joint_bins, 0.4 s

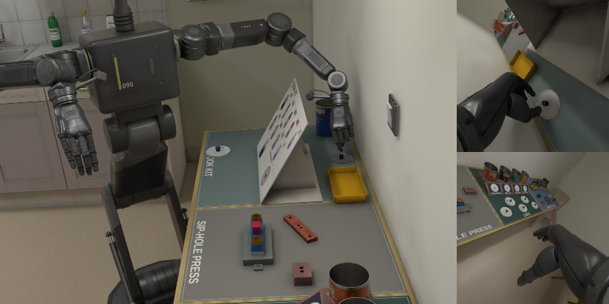R joints 112 56 -100 98 -102 69 -135, 537 -282 335, 0 1 -100, 100 0 0, 96, tips 15 -12 123, 21 106 124, 4 106 125, -13 107 122, -28 104 102. L joints 60 90 -94 75 147 -37 -96, 355 601 54, 12 14 -98, -76 65 0, 14, tips 15 -26 124, 15 -67 125, 6 -44 74, -10 -40 66, -22 -39 60. Torso joints 390. Base. Camera 1829 -467 925, -83 36 -43, 43 90 -8

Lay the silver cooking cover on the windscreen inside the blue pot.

128 128 128 128 128 128 128 255 128 128 128 128 128 128 128 128 128 128 128 128 128 128 128 125 125 126 125 135 130 121 51 128 128 128 128 128 128 128 128 128 128 128 128 128 128 128 128 128 128 128
